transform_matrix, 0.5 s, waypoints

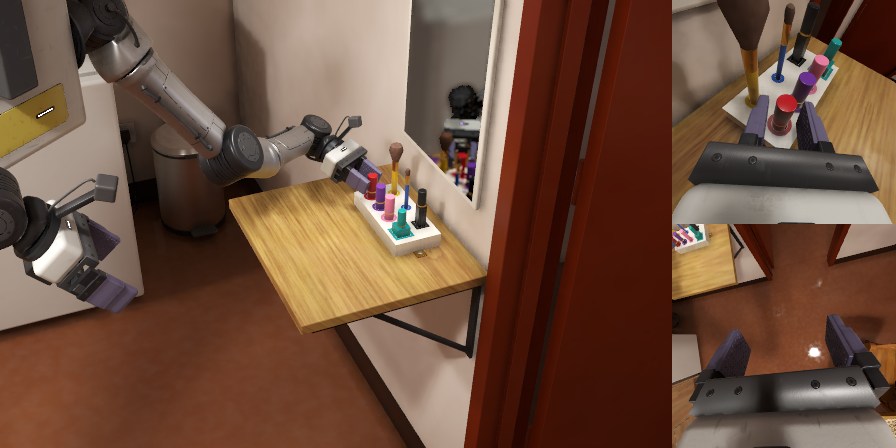R 505 -226 1319, 38 56 -74, 80 -59 -4, 94. L 370 670 910, 94 -10 -34, -10 -99 0, 36. Base. Camera 1188 -824 2016, -42 69 -58, 85 52 1
right matrix: 0.459 0.803 0.379 0.505 0.576 -0.594 0.561 -0.226 0.676 -0.040 -0.736 1.319; gripper: 0.094
left matrix: 0.335 -0.101 0.937 0.370 -0.033 -0.995 -0.096 0.670 0.942 0.001 -0.337 0.910; gripper: 0.036
base: 0.000 0.000 0.000

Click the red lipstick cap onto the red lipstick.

left matrix: 0.334 -0.100 0.937 0.371 -0.030 -0.995 -0.095 0.670 0.942 0.003 -0.335 0.911; gripper: 0.060
